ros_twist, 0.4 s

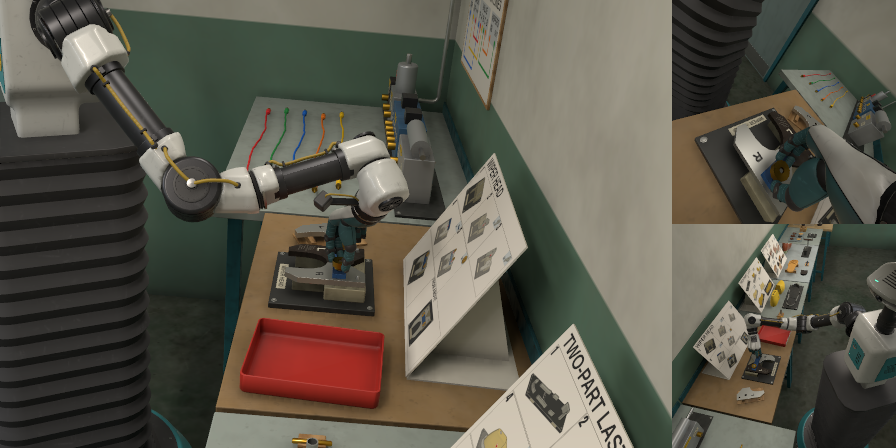R 439 -397 83, 0 1 -100, 7 100 1, 25, tips 14 26 124, 24 67 126, 6 66 125, -10 42 56, -22 41 51. Base. Camera -192 -1529 764, 43 80 -42, 89 -44 9

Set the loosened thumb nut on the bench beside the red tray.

twist: {linear: {x: -0.004, y: -0.001, z: 0.001}, angular: {x: -0.01, y: 0.01, z: -1.78}}
gripper: {position: 0.038}
thumb: {thumb_x: 0.001, thumb_y: -0.012, thumb_z: 0.000}
index: {index_x: 0.000, index_y: 0.010, index_z: 0.000}
middle: {middle_x: 0.003, middle_y: 0.012, middle_z: 0.000}
ring: {ring_x: 0.000, ring_y: -0.002, ring_z: 0.015}
little: {little_x: 0.001, little_y: -0.006, little_z: 0.014}
cmd_vel: {linear: {x: 0.000, y: 0.000}, angular: {z: 0.000}}
